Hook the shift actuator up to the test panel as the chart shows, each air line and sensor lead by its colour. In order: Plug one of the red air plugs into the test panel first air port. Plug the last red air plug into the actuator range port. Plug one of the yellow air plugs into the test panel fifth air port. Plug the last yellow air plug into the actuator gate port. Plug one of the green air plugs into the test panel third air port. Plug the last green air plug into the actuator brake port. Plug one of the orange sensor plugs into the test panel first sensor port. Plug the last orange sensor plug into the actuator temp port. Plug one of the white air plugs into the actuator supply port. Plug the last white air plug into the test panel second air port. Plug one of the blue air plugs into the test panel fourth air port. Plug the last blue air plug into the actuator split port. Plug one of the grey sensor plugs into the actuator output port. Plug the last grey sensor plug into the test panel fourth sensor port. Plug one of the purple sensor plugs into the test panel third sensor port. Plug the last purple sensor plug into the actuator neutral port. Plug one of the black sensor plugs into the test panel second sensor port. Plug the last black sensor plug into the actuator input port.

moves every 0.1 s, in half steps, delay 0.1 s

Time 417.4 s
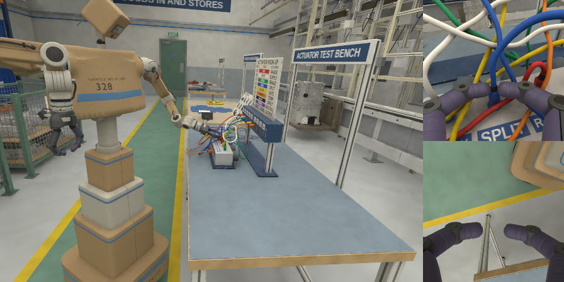C518 R386575429499600500522500597023t500480630i500519631e340494409 L522606603595529490488503401007t500513630i500489631e427559650

L498512502500500500500
hold
Lt500485490
hold
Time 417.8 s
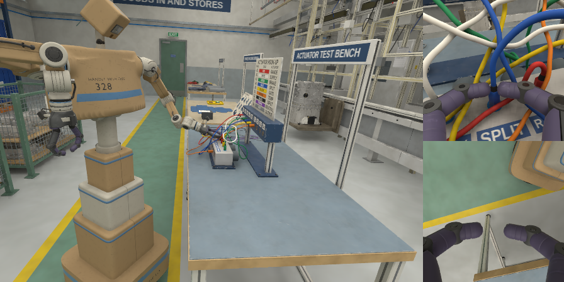C518 R386575428499600500522500597023t500480630i500519631e341494409 L522606603595529490488503401007t500512630i500489631e427560649

hold
L498506502
L498502502
hold
hold
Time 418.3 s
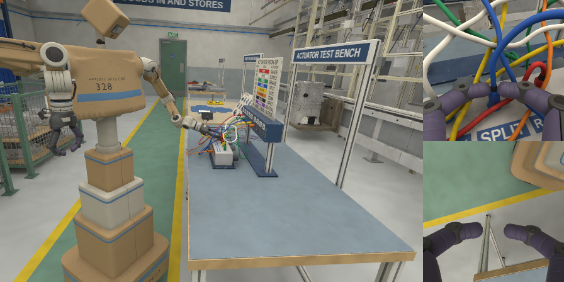C518 R387575429499600500522500597023t500480630i500519631e340494409 L522606603595529490488503401007t500512630i500489631e427560650

hold
L498498502
hold
hold
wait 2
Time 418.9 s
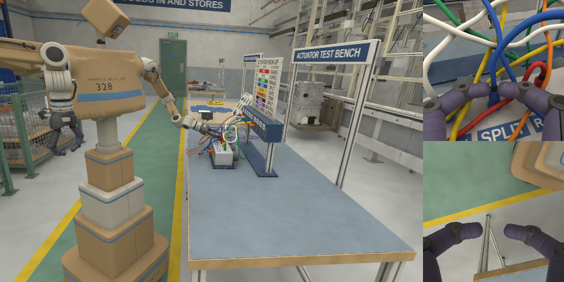C518 R387575429499600500522500597023t500480630i500519631e340494409 L522606603595529490488503401007t500513630i500489632e427559650

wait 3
Li500524482
Lt500490493i500517488
Lt500500499i500502496
Lt500507501i500493499
Lt500508501i500491499
Lt500508501i500490501
Lt500505500i500492501
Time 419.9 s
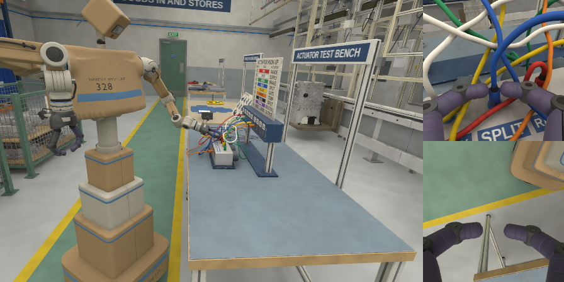C518 R387575429499600500522500597023t500480630i500519631e340494409 L522606603595529490488503401015t500517630i500485630e426559650

hold
Lt500503499
Lt500502500i500498500
Li500499500
Lt500501501
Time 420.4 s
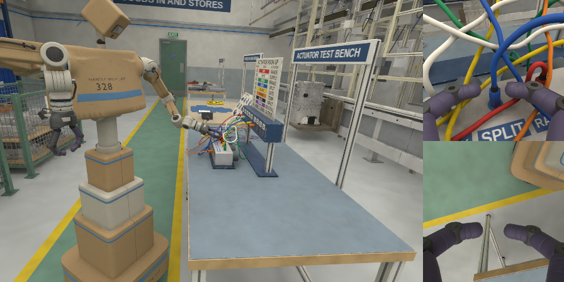C518 R387575429499600500522500597023t500480630i500519631e340494409 L522606603595529490488503401026t500521629i500478630e427559650

Li500501500
L490494501t500500501
L459484504i500501500
L431472507504502500500t500500501i500501500
L435464503522512504500i500502500
L452464495544524506500t500499500
